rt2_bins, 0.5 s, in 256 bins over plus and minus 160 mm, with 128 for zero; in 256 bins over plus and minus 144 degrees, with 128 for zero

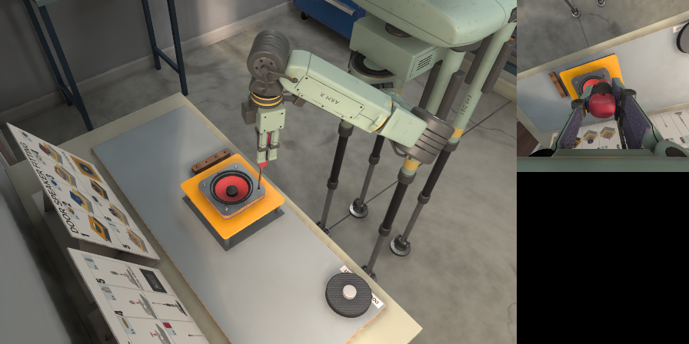R 641 50 241, -1 -5 -100, 31 95 -5, 28. Base. Camera 1056 568 921, -40 -52 -75, -79 61 0

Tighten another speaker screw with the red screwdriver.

0 128 128 136 127 130 152 214 128 128 128
